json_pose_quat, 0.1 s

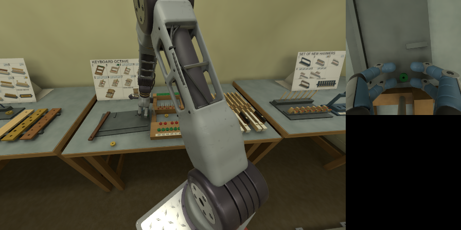R 866 -27 27, 11 17 -98, 85 -53 0, 27, tips 18 -21 130, 18 22 131, -18 21 131, -18 -22 131. Base. Head -35 43. Camera 289 142 542, 60 -42 -68, -58 -82 0
{"arm": {"position": [0.866, -0.027, 0.027], "rotation": [0.051, -0.872, -0.480, -0.088], "gripper": 0.027, "thumb": [0.018, -0.021, 0.130], "index": [0.018, 0.022, 0.131], "middle": [-0.018, 0.021, 0.131], "ring": [-0.018, -0.022, 0.131]}, "base": [0.000, 0.000, 0.000], "head": [-0.614, 0.742]}

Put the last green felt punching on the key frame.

{"arm": {"position": [0.866, -0.028, 0.025], "rotation": [0.051, -0.872, -0.480, -0.089], "thumb": [0.018, -0.022, 0.130], "index": [0.018, 0.021, 0.131], "ring": [-0.018, -0.021, 0.131]}}
